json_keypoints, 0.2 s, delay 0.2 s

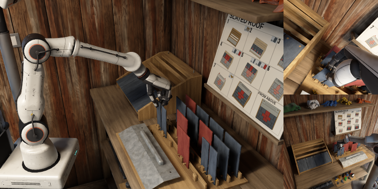R 595 286 170, 0 1 -100, 92 39 0, 0, tips 21 56 176, 33 77 178, 8 77 177, -14 57 89, -30 57 79. Base. Camera 647 -1070 928, -9 88 -46, 100 8 -4
{"arm": {"points": [594.7, 285.3, 290.1, 585.2, 282.4, 170.1, 603.9, 290.2, 170.2], "thumb": [21.4, 55.8, 175.8], "index": [33.4, 77.3, 177.7], "middle": [8.1, 77.4, 177.4], "ring": [-14.0, 56.8, 88.8], "little": [-29.9, 56.6, 79.4]}, "base": [0.0, 0.0, 0.000]}

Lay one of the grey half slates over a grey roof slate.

{"arm": {"points": [580.7, 286.5, 374.4, 580.2, 290.9, 254.1, 598.3, 299.3, 256.0], "thumb": [24.3, 80.3, 165.8], "index": [30.7, 64.2, 172.6], "middle": [7.4, 64.5, 171.4], "ring": [-13.9, 58.1, 82.9], "little": [-29.9, 58.2, 74.9]}, "base": [-0.2, 0.0, 0.000]}
